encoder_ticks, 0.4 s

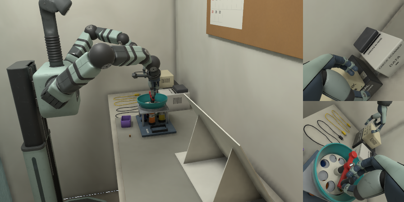R joints 134 33 52 99 27 -35 -80, 497 -76 192, 1 0 -100, 26 97 0, 11, tips 13 27 104, 19 52 104, 6 50 105, -8 35 49. L joints 147 43 40 107 51 -3 -31, 540 259 196, 1 0 -100, -100 1 -1, 45, tips 12 -10 105, 20 -68 105, 6 -68 105, -9 -34 55. Torso joints 711. Base. Camera 288 -1310 620, 15 93 -35, 98 -18 -5
3568,2420,2635,3176,2360,1651,1139,11,13,27,104,19,52,104,6,50,105,-8,35,49,3718,2532,2500,3267,2626,2010,1695,45,12,-10,105,20,-68,105,6,-68,105,-9,-34,55,711,0,0,2048

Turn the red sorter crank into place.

3555,2400,2623,3129,2342,1588,1079,8,13,31,104,19,52,105,6,49,104,-8,35,51,3718,2533,2500,3268,2626,2010,1695,45,12,-11,105,20,-68,105,6,-68,105,-9,-34,55,711,0,0,2048
